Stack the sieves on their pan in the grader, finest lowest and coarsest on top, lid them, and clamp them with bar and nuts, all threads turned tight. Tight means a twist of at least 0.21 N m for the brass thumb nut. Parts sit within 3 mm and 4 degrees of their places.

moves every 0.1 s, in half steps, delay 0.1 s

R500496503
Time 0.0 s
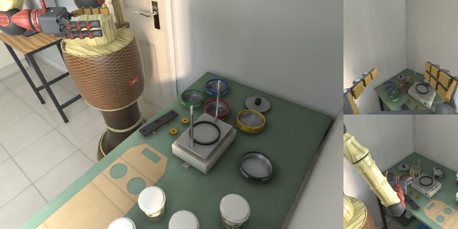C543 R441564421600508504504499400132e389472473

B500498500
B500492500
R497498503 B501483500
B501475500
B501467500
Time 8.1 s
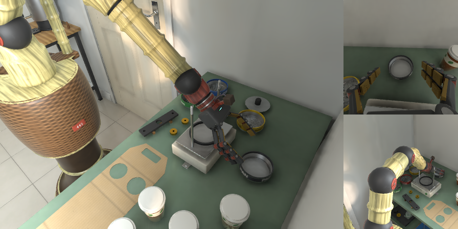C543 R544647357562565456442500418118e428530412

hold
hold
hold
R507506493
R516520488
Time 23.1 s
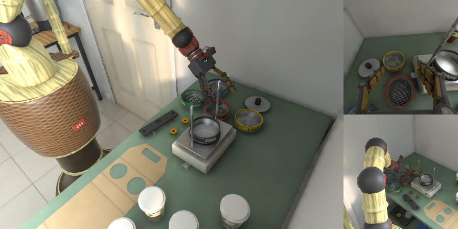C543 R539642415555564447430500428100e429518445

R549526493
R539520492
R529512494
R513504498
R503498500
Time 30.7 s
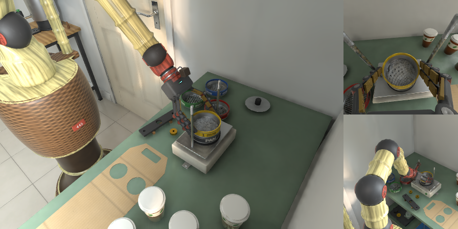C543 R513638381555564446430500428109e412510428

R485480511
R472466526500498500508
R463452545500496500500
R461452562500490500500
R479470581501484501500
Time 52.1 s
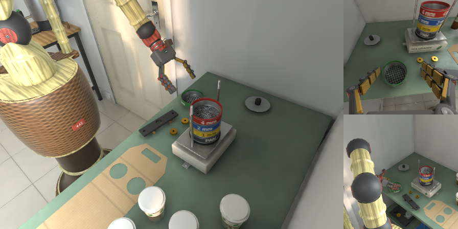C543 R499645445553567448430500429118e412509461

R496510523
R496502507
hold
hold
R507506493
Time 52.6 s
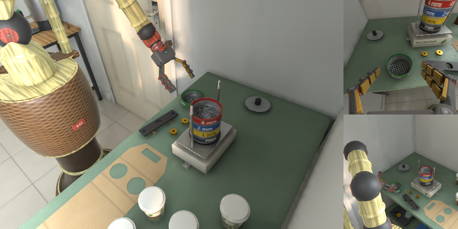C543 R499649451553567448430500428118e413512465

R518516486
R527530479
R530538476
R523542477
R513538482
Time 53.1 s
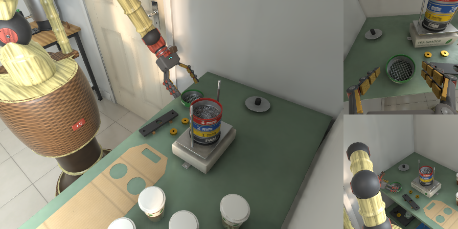C543 R505656447553567448430500428118e420520464

R505530488
R503520494
R500508497
hold
hold
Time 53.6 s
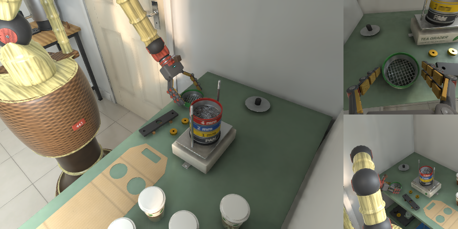C543 R507663445553567448430500428118e422525463

R499496499
hold
hold
R499498499500500500473
hold
R499496499
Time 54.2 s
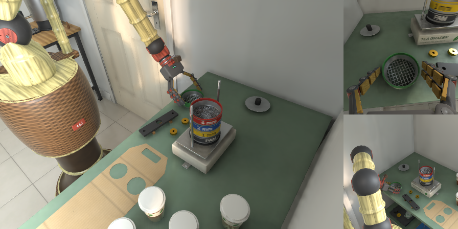C543 R507663445553567448430500428118e422525463

hold
hold
R497496500
hold
hold
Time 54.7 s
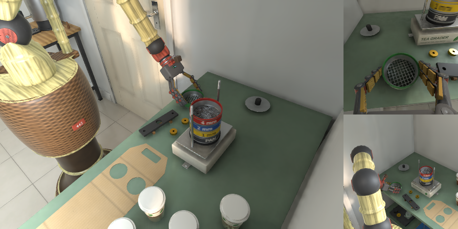C543 R507663445553567448430500428103e422525463

R497476500
R497454497
R495430488
R489418474
R482414454
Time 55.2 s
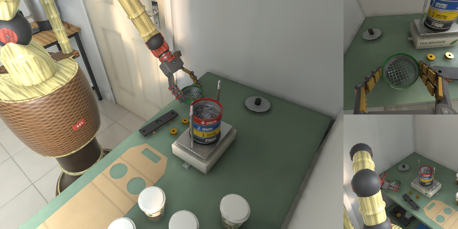C543 R507655444553567449431500428103e419518461

R474418439
R472420429
R472420429
R472422429
R472424429
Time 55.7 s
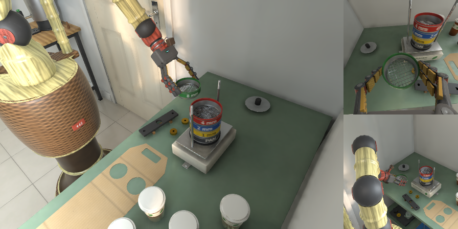C543 R501635428554567449431501428103e406501450

R472426427
R472428424
R476436425
R479446430
R487462440
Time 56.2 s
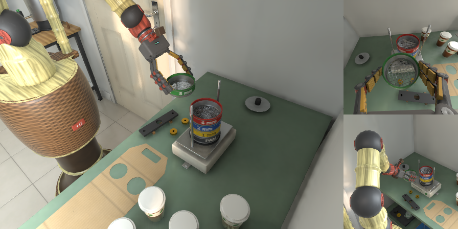C543 R494617409554567449431500428103e391488440

R493476454
R496488475
hold
hold
R497496500
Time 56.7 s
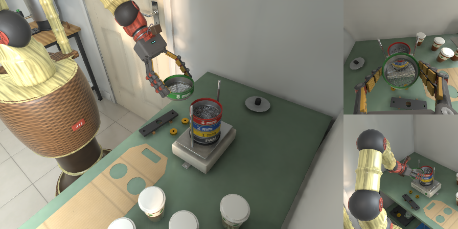C543 R493611399553567448430500428103e387485436

R500496497
R512496487
R525498474
R544500459
R558500447
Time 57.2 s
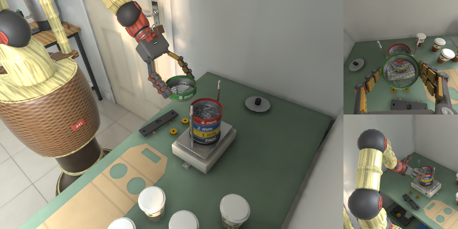C543 R496612397553567448430500428103e390486435

R562498443
R558496447
R544498459
R531502469
R516508482
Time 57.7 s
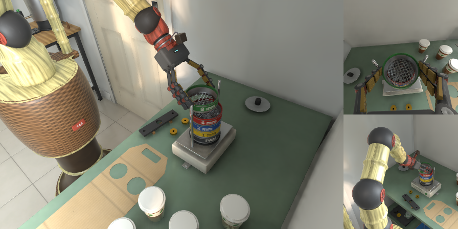C543 R512613382553567448430500428103e403491429

R504514493
R497516500
R496514502
R497506500
hold
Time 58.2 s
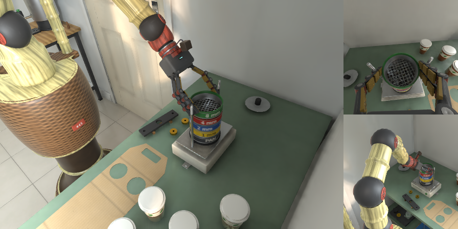C543 R514617381553567448430500428103e405495428

hold
hold
hold
R496500499
hold
hold
R497496500
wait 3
R496498499500500500510
R496498499500500500507
hold
hold
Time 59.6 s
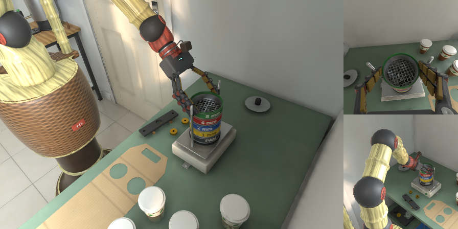C543 R514617381553567448430500428103e405495428

R497498497
hold
hold
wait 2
R485484511
R474468523
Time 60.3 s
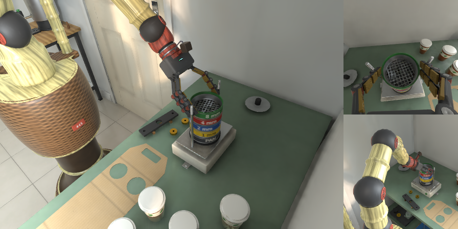C543 R514618380553567448430500428110e406495428

R465452539
R465450552500500500460
R484464566499500499460
R511484577499500499460
R536506583
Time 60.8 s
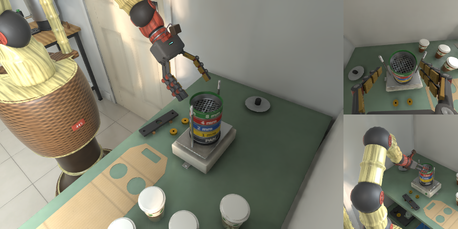C543 R507608394554566448430500428108e398487435

R554518583500500500460
R564528576500500497460
R568534568498498496460
R571540558498498496461
R575544551
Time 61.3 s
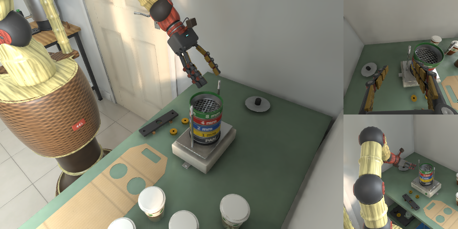C543 R522614412554565447430500429072e411494443

R576548547500498497500
R578548545498498496500
R576550547
R576552547498498496500
R576552547498498496500
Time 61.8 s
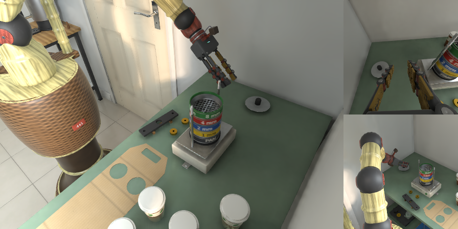C543 R545630427555564446430499429042e433515452

R575550545
R570546541498498496500
R563542538
R550534531
R537522522
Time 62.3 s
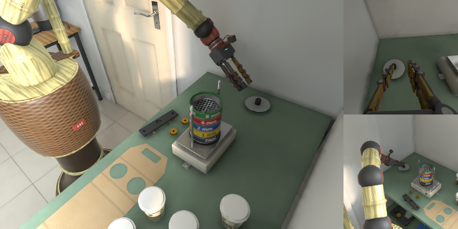C543 R562643437555562445430499429042e444532458

R518508510
hold
hold
hold
hold
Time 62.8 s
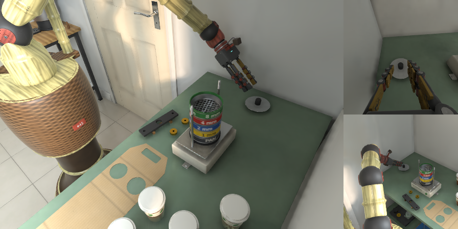C543 R568646440556562445430500428042e447538460

hold
R499496499
hold
R497494497
hold
hold
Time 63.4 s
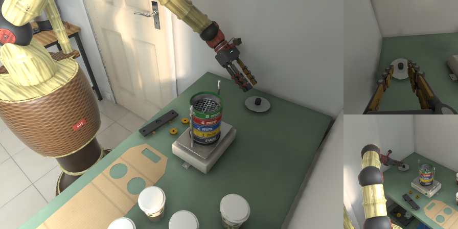C543 R568646440556562445431500428042e447538459

hold
R508502491
R517512481
R527526470
R531534469
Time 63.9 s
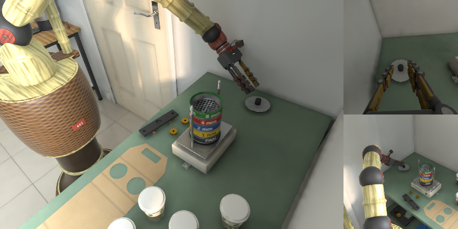C543 R571648438556562445430500428042e448541458

R524538476500500497500
R515536484
R507530490
R504520493
R500508497
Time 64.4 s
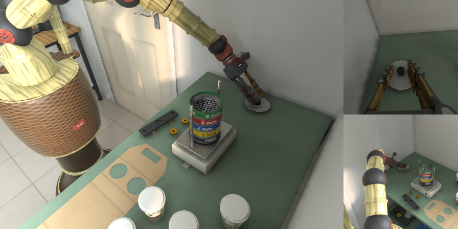C543 R576659432556561445430500428042e453552456

hold
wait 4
R496496499500500500469
hold
hold
hold
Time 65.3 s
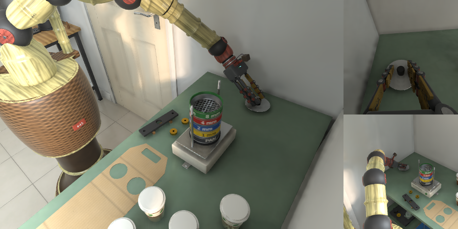C543 R577660432557561445430500428042e453554456

hold
hold
hold
hold
hold
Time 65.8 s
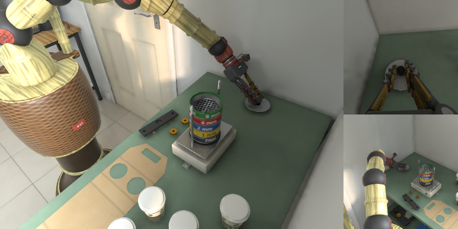C543 R577660432557561445430500428023e453554456

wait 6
R496494499
hold
hold
R497472500
R493450499
R473432494
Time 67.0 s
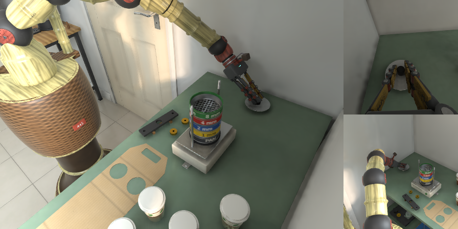C543 R577655432557561445430500428023e452550455

R445434486
R425430482
R412430478
R408432477
R408432474
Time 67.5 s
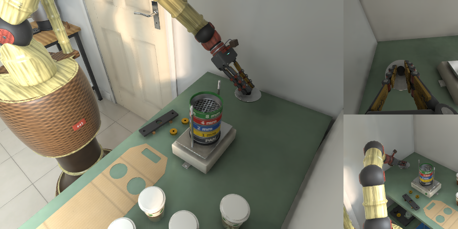C543 R560640428558561446431501428023e443531453

R408432474
R408432474
R407432476
R406434473
R405434471
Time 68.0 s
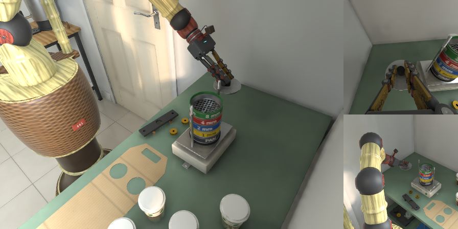C543 R534621422558561446431501428023e420504448

R406436470
R403438470
R405440469
R404444463
R408448456
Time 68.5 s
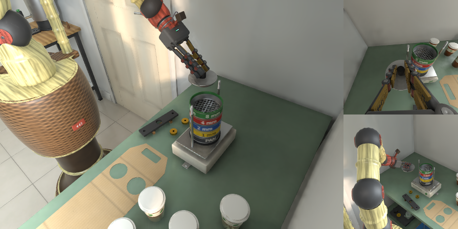C543 R512607415558561446431501428023e402491444

R415460445
R424474441
R443490444
R463496454
R483498474
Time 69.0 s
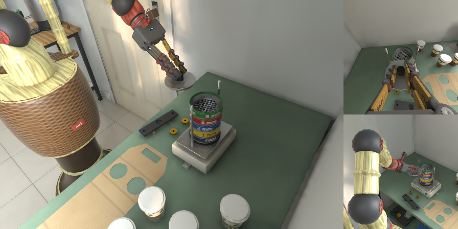C543 R493601401557561445431501428023e382482438

hold
hold
hold
R509496487
R525498472
